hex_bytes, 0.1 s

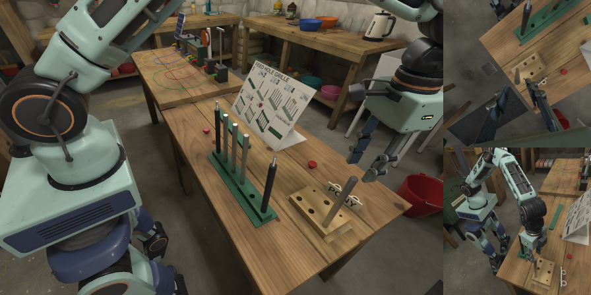R 310 326 317, -1 100 0, -12 0 99, 45. Base. Camera 621, -1 65 76, 100 1 0

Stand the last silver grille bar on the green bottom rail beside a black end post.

80080188C800800800AC5800800800
